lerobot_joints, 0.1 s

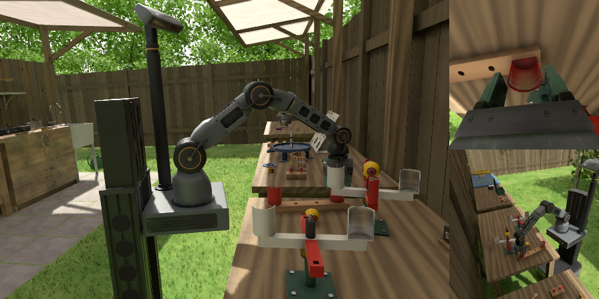R joints -3 46 79 0 56 -83, 607 26 96, 0 0 -100, 100 -8 0, 66. Torso joints 487. Base. Camera 124 -1038 468, 6 98 -19, 100 -7 -5
{"j1.pos": -2.7, "j2.pos": 45.6, "j3.pos": 78.8, "j4.pos": 0.1, "j5.pos": 55.6, "j6.pos": -82.6, "grip.pos": 70, "t1.pos": 487.1, "forward.pos": 0.0, "left.pos": 0.0, "turn_left.pos": 0.0}

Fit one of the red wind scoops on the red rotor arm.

{"j1.pos": -2.6, "j2.pos": 47.3, "j3.pos": 79.3, "j4.pos": 0.1, "j5.pos": 53.3, "j6.pos": -82.6, "grip.pos": 63, "t1.pos": 487.2, "forward.pos": 0.0, "left.pos": 0.0, "turn_left.pos": 0.0}
